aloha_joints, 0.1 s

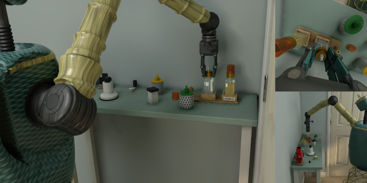R joints 139 -10 -22 87 26 -58 135, 828 -313 136, 2 0 -100, -33 94 -1, 33. Torso joints 532. Camera -430 -871 544, 74 58 -34, 60 -80 -7
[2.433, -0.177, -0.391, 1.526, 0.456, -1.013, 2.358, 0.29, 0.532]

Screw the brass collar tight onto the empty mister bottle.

[2.430, -0.177, -0.391, 1.522, 0.449, -1.021, 2.354, 0.41, 0.532]
